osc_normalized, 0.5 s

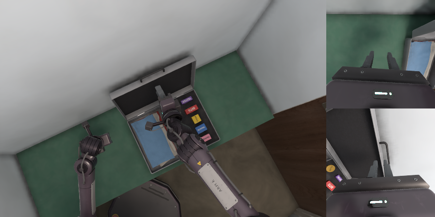R 662 170 1171, 61 64 -47, 37 30 88, 17. L 395 342 945, 13 12 -98, 70 -71 1, 39. Base. Camera 450 61 2110, 16 7 -98, 40 -91 0

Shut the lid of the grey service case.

[0.130, 0.106, 0.069, -0.013, -0.116, 0.141, 0.70, -0.042, 0.040, -0.014, 0.011, 0.006, -0.001, 0.29, 0.000, 0.000, 0.000]
